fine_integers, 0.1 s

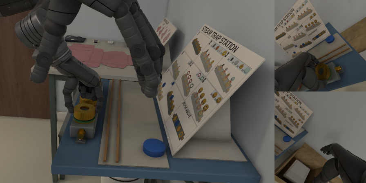R 473 -340 282, 0 0 -100, 100 0 0, 96, tips 15 -12 123, 21 106 124, 4 106 125, -13 107 122, -28 104 102. L 445 -22 64, 0 1 -100, -100 -9 0, 30, tips 13 -17 124, 14 -79 125, 6 -44 65, -10 -40 58, -21 -40 52. Base. Camera 478 -603 386, 16 90 -41, 99 -12 11
47324,-33972,28168,-22192,-22200,19,9600,1496,-1205,12306,2111,10566,12424,396,10633,12532,-1254,10669,12162,-2815,10436,10223,44460,-2245,6357,-23140,21136,72,2960,1326,-1690,12402,1405,-7887,12548,631,-4412,6482,-970,-4026,5798,-2135,-4045,5249,0,0,0

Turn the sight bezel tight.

47319,-33977,28170,-22200,-22207,9,9600,1492,-1200,12307,2112,10562,12425,393,10631,12533,-1256,10666,12164,-2816,10434,10224,44384,-2415,6346,-17053,26430,58,1504,1547,-3344,12122,1680,-5886,12235,630,-4408,6393,-978,-4080,5750,-2114,-4098,5157,-22,-10,-2
